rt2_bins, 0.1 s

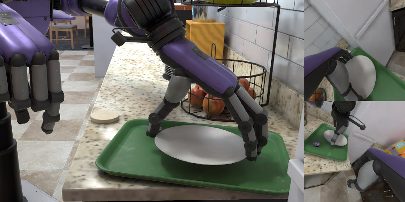R 768 -254 122, 0 0 -100, 100 4 0, 33, tips 26 41 218, 26 124 220, 11 76 130, -17 70 116, -37 68 105. L 1024 4 47, -1 1 -100, -96 -27 1, 168, tips 26 38 203, 37 -196 210, 7 -200 209, -22 -194 207, -49 -190 174. Camera 1374 -618 382, -59 74 -32, 78 63 1

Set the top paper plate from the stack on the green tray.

0 128 128 128 128 128 128 205 128 128 128 128 128 128 128 128 128 128 128 128 128 128 128 128 128 123 128 128 128 0 128 128 128 128 128 128 128 128 128 128 128 128 128 128 128
